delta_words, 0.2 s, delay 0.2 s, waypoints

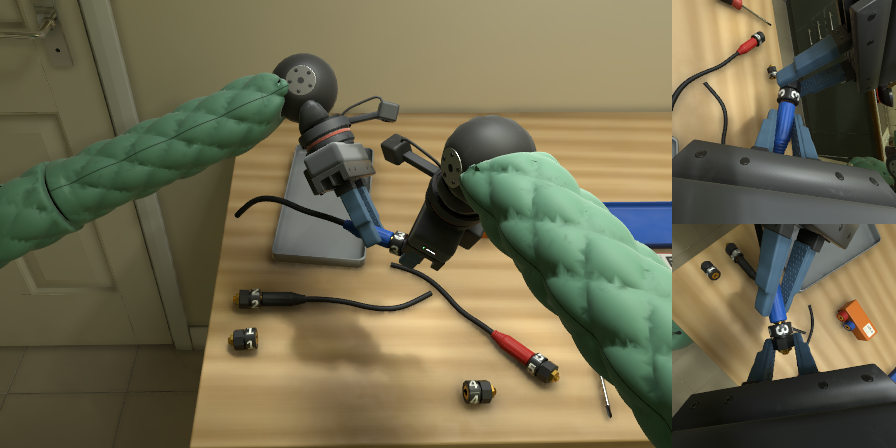R 103 546 545, -21 91 35, 43 -24 87, 26. L 53 548 569, 44 63 -64, -34 -55 -76, 20. Camera 1545, 1 68 73, 100 -1 0

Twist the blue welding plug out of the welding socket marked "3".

R away 1 tipaway 0 close 26 L left 6 away 2 tipnear 7 tipleft 4 close 20
